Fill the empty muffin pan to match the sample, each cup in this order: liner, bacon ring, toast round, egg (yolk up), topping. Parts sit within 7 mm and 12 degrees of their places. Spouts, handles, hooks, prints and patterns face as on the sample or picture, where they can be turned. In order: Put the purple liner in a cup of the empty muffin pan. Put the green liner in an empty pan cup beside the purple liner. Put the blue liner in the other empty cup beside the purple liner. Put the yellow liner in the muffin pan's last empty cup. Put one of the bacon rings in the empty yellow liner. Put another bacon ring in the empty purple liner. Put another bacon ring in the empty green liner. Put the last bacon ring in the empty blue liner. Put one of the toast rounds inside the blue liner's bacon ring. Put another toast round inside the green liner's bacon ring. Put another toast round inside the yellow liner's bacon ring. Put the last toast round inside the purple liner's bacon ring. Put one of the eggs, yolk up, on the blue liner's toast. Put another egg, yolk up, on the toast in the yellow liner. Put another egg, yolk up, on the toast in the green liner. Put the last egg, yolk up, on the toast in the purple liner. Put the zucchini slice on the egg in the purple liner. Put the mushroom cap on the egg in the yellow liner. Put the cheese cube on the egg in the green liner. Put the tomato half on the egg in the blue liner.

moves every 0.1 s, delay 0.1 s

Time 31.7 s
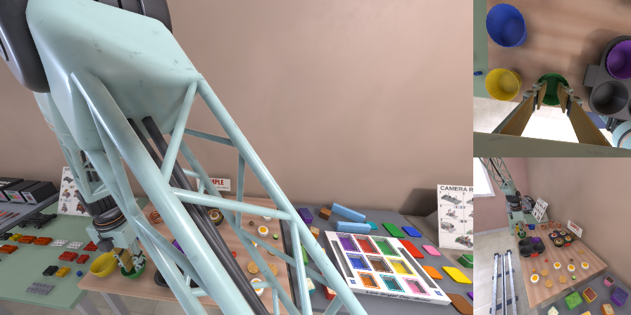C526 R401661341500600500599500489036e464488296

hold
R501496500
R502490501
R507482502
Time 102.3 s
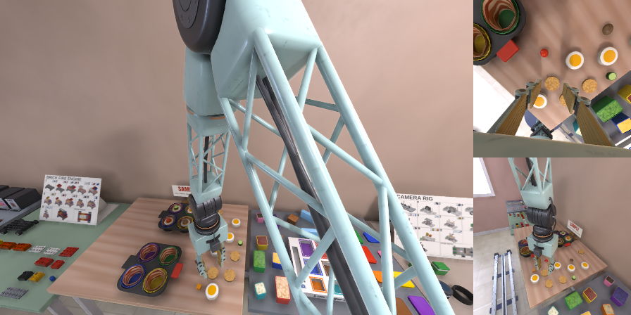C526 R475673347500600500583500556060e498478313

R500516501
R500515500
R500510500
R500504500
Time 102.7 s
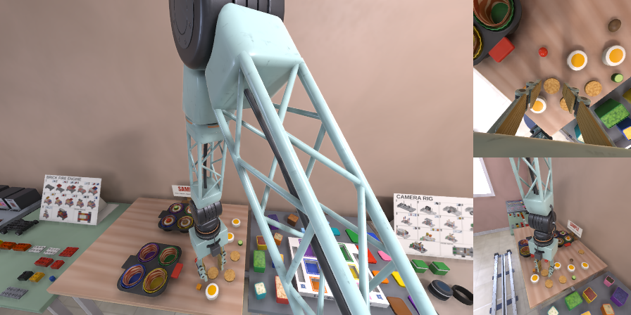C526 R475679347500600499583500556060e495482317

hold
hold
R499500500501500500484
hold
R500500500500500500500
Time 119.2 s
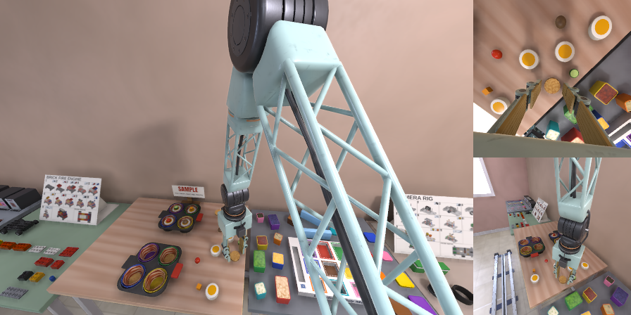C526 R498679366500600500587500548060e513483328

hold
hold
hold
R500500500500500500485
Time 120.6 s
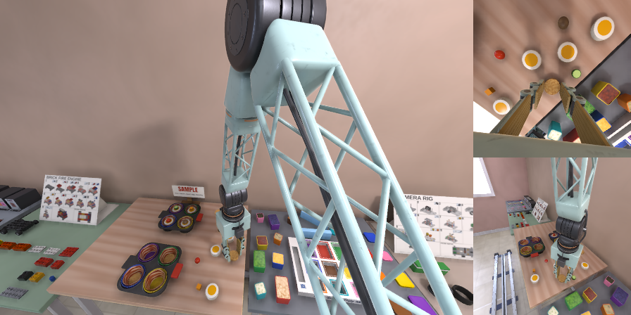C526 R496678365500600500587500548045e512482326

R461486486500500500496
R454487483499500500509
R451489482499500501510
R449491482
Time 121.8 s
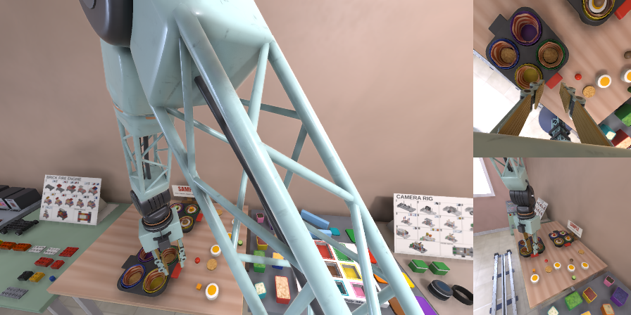C526 R435663342502600501588498548045e481479299

R470509489
R480512494
R488513496
R495512499
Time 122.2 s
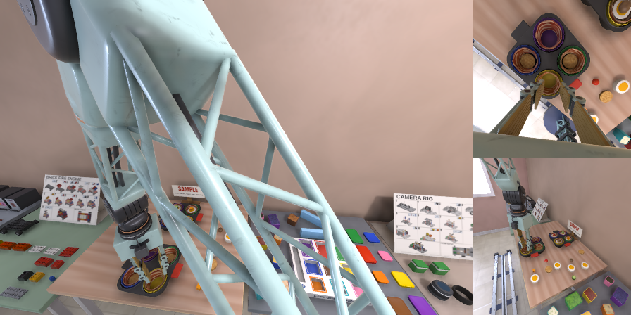C526 R421665338502600501588498548045e472483296

R499508500
hold
R500501500
hold
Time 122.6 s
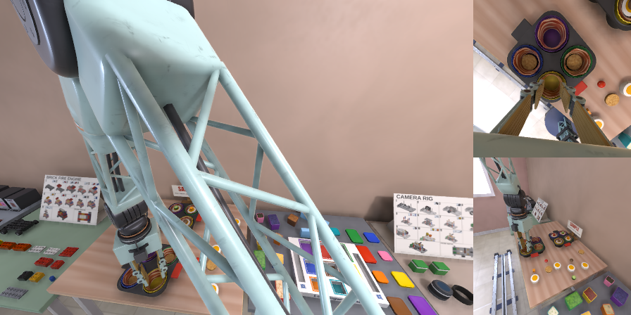C526 R420669337500600500588500548045e470485298

hold
R501497500500500500515
R503493501
R509490503
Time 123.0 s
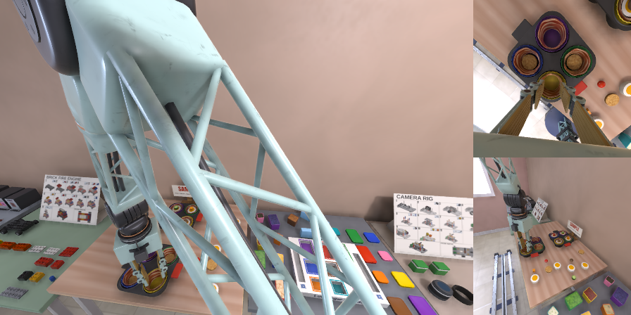C526 R420668337500600500588500548045e471485297

R516489507
R526490510
R535492512
R543494515
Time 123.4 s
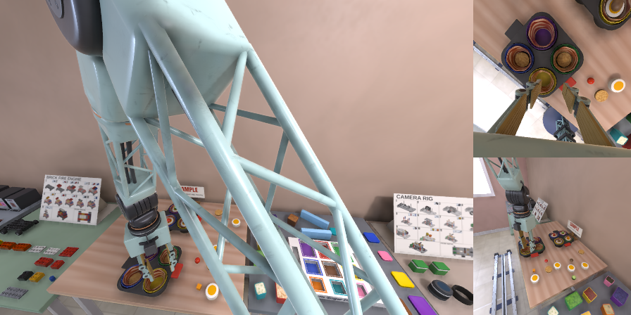C526 R427664340500600500588500548060e477481298

R547496517
R549498519
R550499519
R550499518
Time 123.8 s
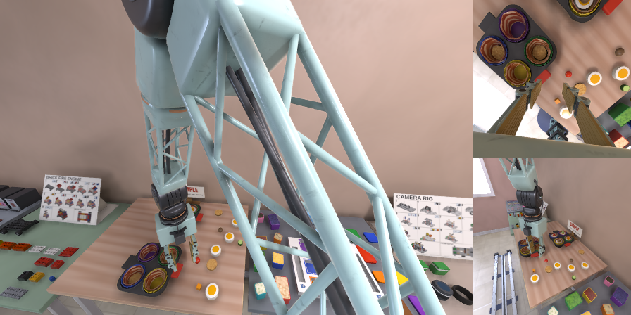C526 R447662347499600500588501548060e489476302

R550500518
R550499518
R550499519
R550499518
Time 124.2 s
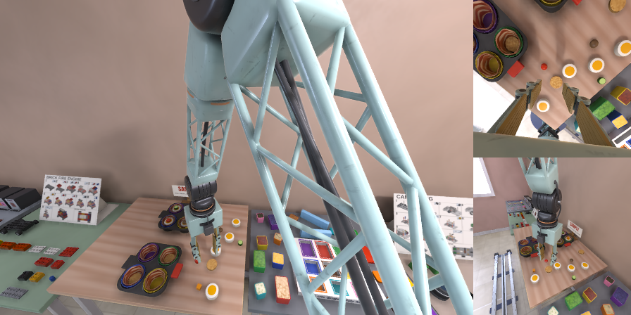C526 R471662356498600500588502548060e502474308

R549499518
R543499515
R535500512
R525500509
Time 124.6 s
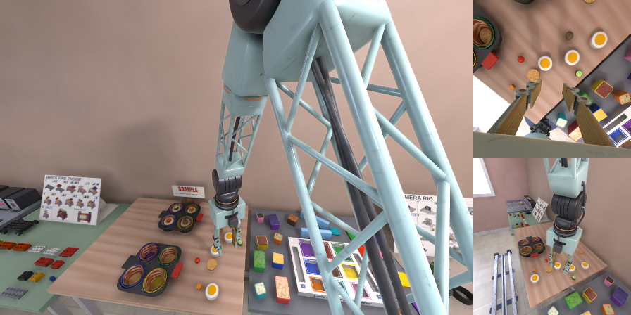C526 R491661363498600499588502548060e515472313

R517500507
R508500504
R503500502
hold
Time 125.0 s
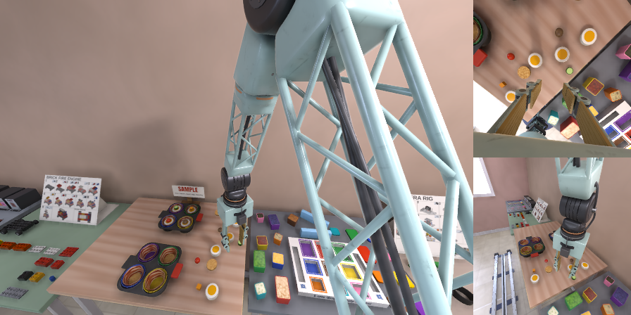C526 R498661366499600500588501548060e520472314

hold
R496502498
R491505496500501500500
R482509494500502500500
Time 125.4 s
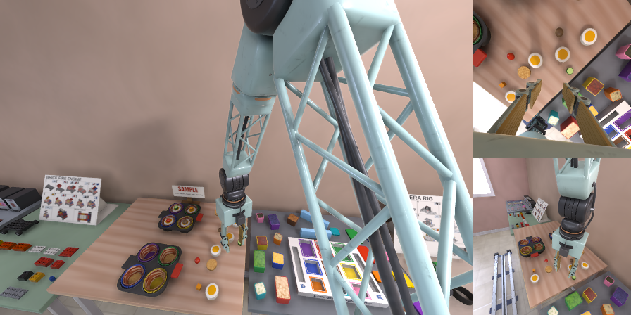C526 R496662365500600500588500548060e519472314

R475512491500503500500
R467514488500503500500
R463516486500503500500
R465515487500503500500
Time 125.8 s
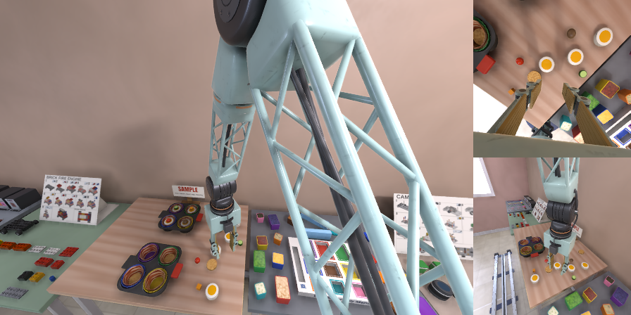C526 R485667361501600500590499544060e510476315

R470514489500503501500
R478509492500502502500
R486506495
R493503497
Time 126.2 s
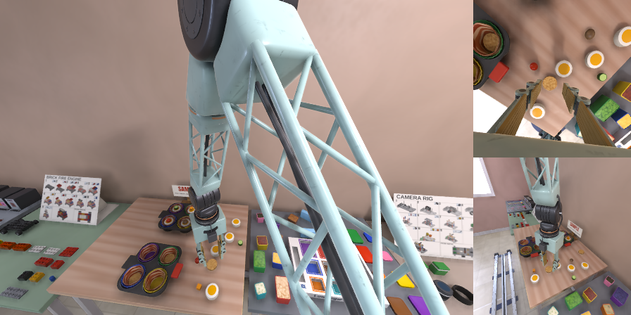C526 R473672356502600500591498541060e499480316

R497501499
R499500500
hold
hold
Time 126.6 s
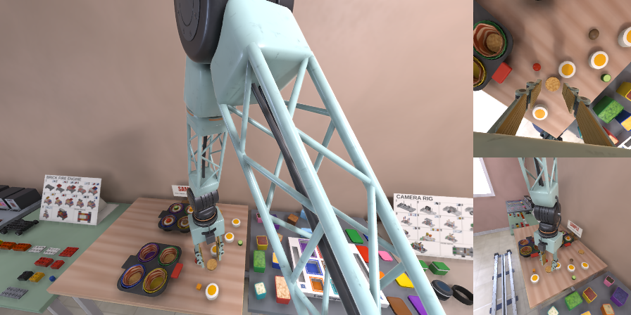C526 R472673356501600500591499541060e498480316

R500506500500501500500
R501512500
R501516501
R502515500
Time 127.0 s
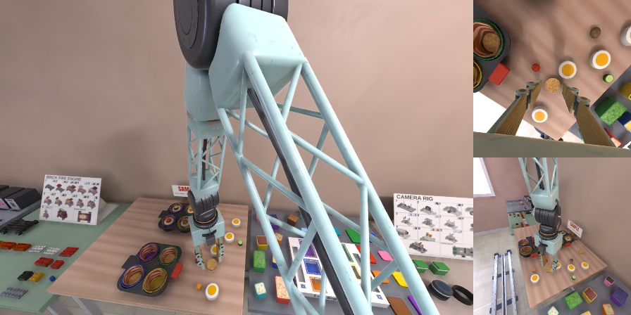C526 R472676356500600500592500540060e497482317

R501510500
R500504500
hold
hold
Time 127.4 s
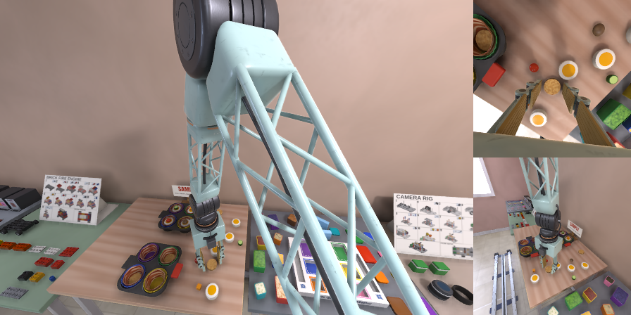C526 R472680356500600500592500540060e495485321

R500500500500500500485
hold
hold
hold
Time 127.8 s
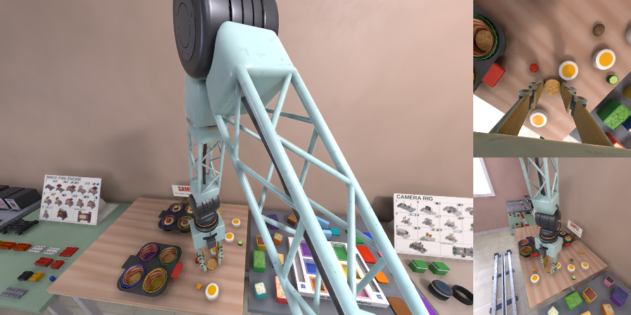C526 R472680356500600500592500540046e495485321

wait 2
R500496500
R500491500
R498485498
R493481497
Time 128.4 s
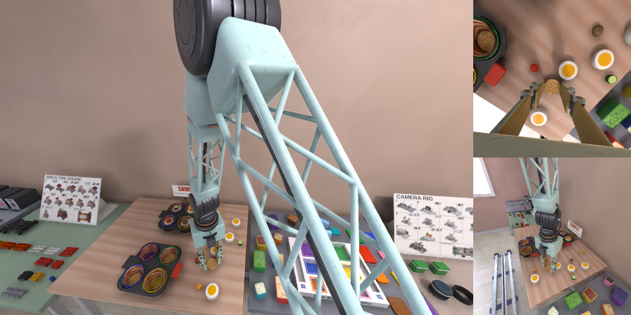C526 R472679356500600500592500540045e496484319

R485480495
R477481492
R467483489
R461486486
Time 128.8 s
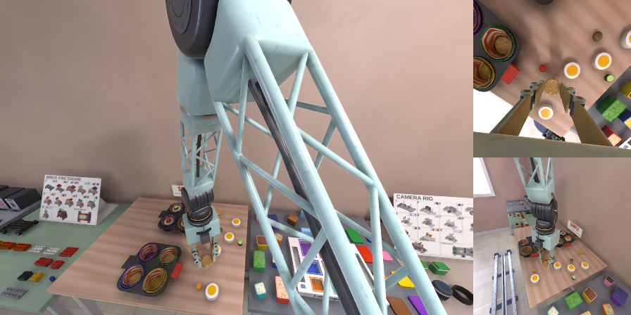C526 R467671354500600501592500540045e496479312

R457490484
R454491483
R452492483
R452493483
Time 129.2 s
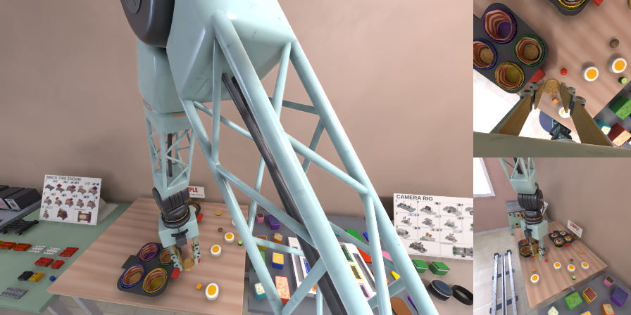C526 R447664347502600501592498540045e487478303

R455496484
R459500485
R468506488
R476510491
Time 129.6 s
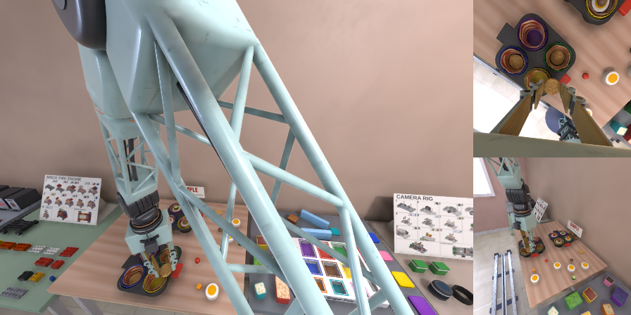C526 R430662341502600501592498540045e477480297

R485512494
R491512497
R496510499499500502500
R499507500
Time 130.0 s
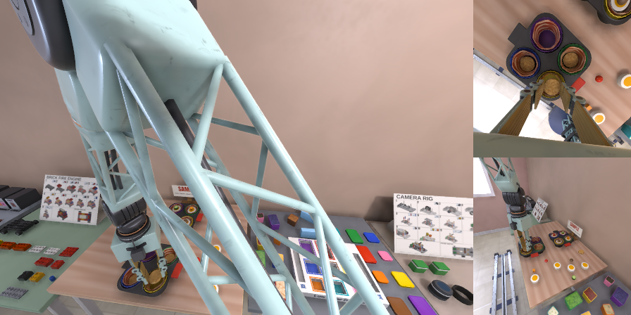C526 R420667337502600500592498540045e471484297

hold
hold
R500500500
hold
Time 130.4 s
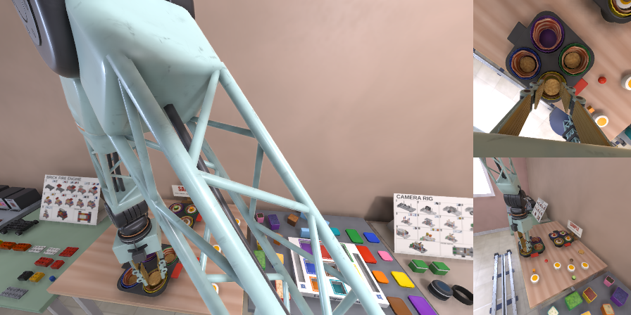C526 R420669337500600500592500540045e470485298

hold
hold
R500500500500500500515
hold
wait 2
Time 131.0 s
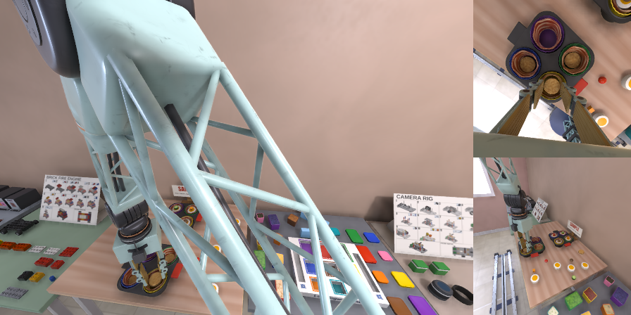C526 R420669337500600500592500540054e470485298

hold
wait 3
R501497501
R502494504
R506492511
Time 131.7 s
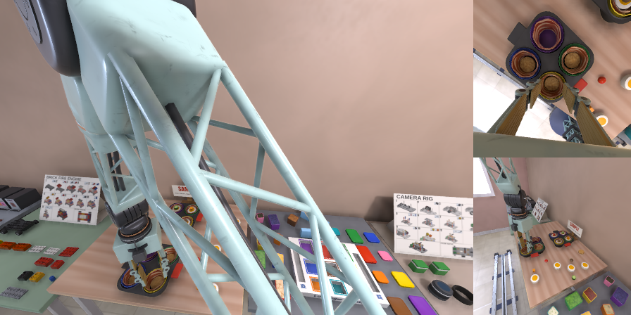C526 R420668337500600500592500540060e471485298

R510492519
R516493528
R519496536
R522499543
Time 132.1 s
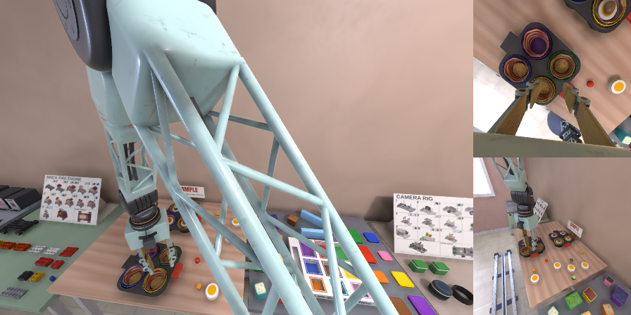C526 R426665347500600499592500540060e475484301

R525501546
R526502547
R526503548
R526503548
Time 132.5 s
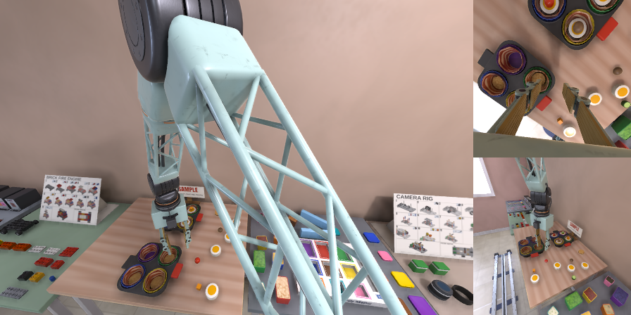C526 R436665367499600498592501540060e482486313

R526502548
R525503548
R525504548
R526503549
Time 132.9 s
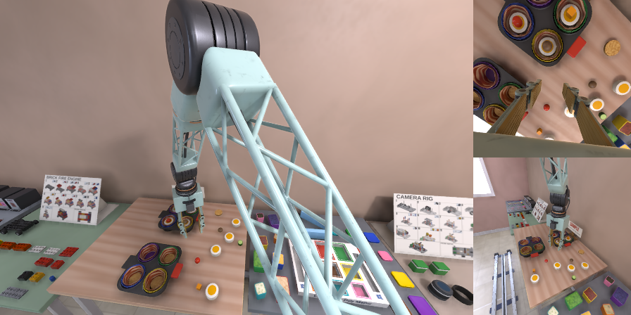C526 R447666388499600498592501540060e490491325

R526503548
R526504548
R525506547
R525510546
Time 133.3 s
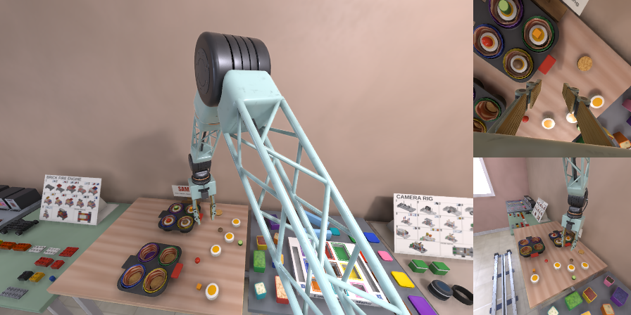C526 R459668409500600498592501540060e497497337

R523513545
R521514540
R517513532
R512510523
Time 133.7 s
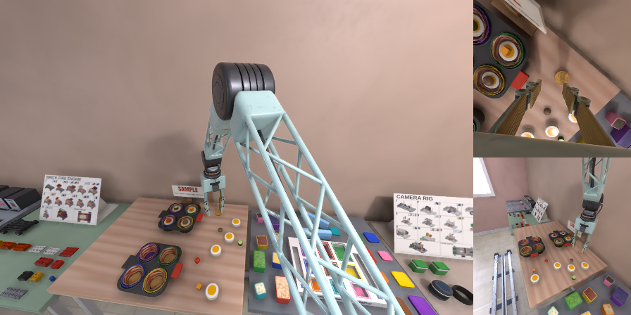C526 R468672426500600498592501540060e502507349

R508508515
R504504508
R501502503
hold
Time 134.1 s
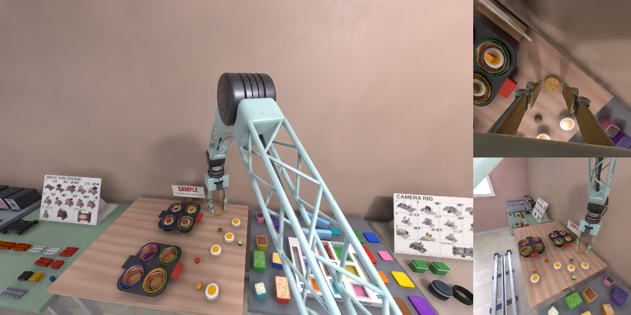C526 R472675434500600499592501540060e505511354

hold
R500500499501500500500
R500500500
hold
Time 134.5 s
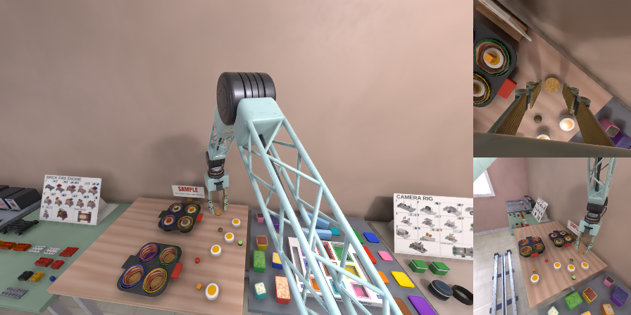C526 R472676434500600500592500540060e504511353

hold
hold
R499504500
R499508500
R500510500
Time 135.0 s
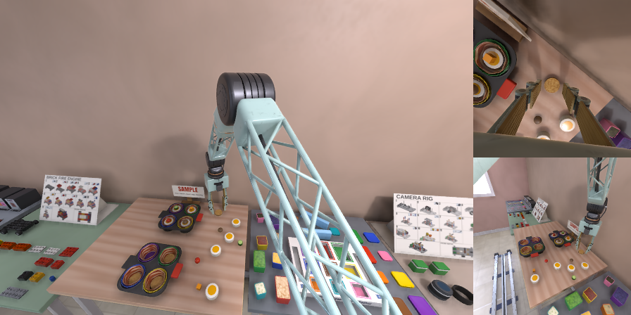C526 R471677434500600500592500540060e504511353

R500509500
R500505500
R500502500
hold
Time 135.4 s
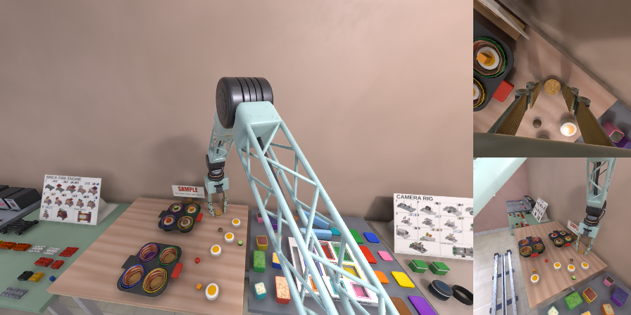C526 R472680434500600500592500540060e504514355

hold
R500500500500500500485
hold
hold
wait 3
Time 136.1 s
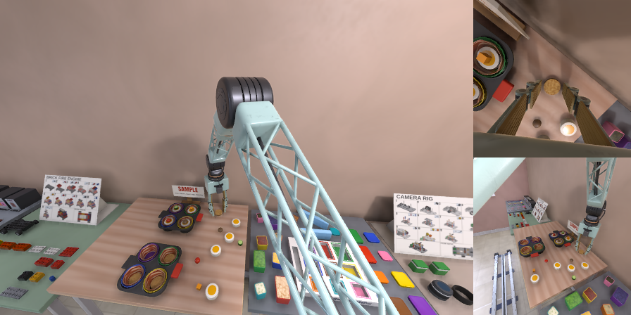C526 R472680434500600500592500540055e504514355

hold
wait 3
R498497499
R496492496
R492486491
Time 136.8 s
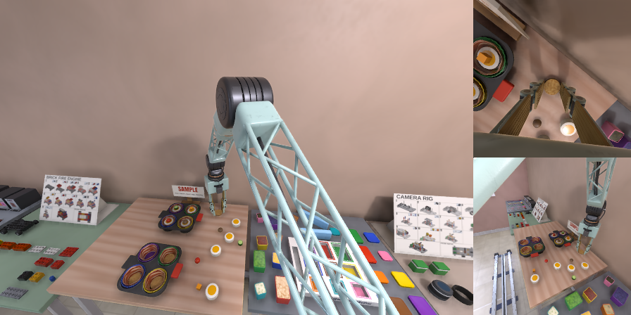C526 R472680434500600500592500540045e503513354

R486483486
R479481480
R474480475
R469481470
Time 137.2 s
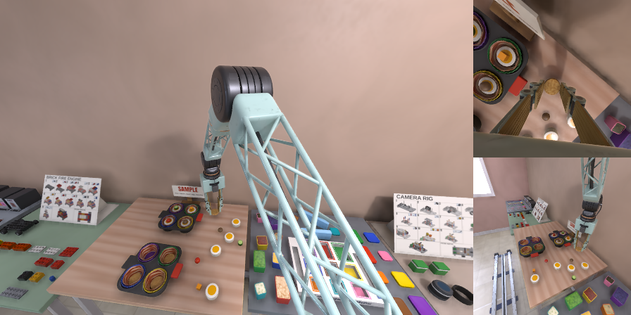C526 R467674429500600501592500540045e501507348

R466485468
R465489465
R464491465
R463493464
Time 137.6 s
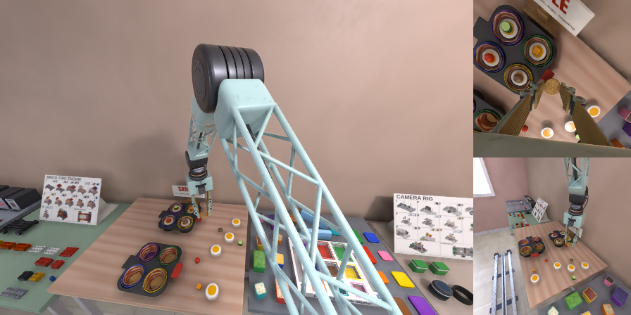C526 R451666414500600501592499540045e493500338

R462495464
R463497464
R463497465
R463498465
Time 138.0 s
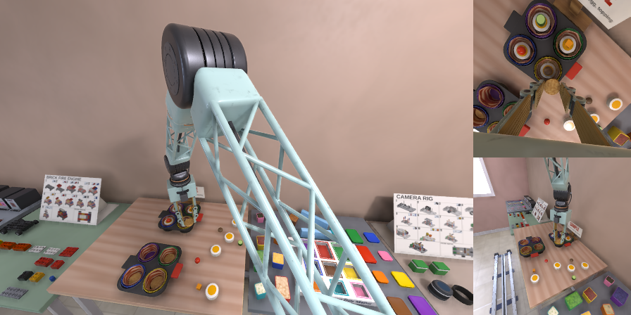C526 R435663398501600501592499540045e484497328

R463498464
R462498463
R463498464
R464500466
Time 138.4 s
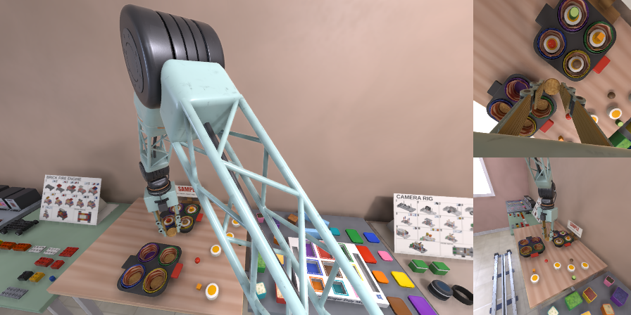C526 R418662382501600501592499540045e475495319

R467502469
R473507474
R480511480
R487513487
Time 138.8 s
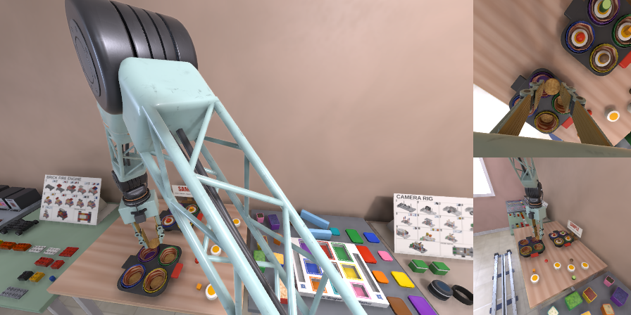C526 R404663368501600501592499540045e466496311

R492512493
R497508497
R499506499
hold
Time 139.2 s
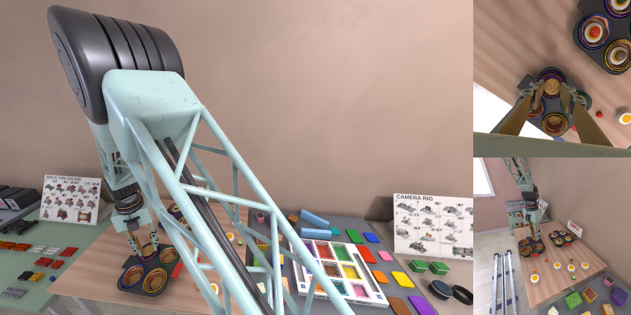C526 R400668364501600500592499540045e462499310

hold
hold
hold
R500501500500500500515
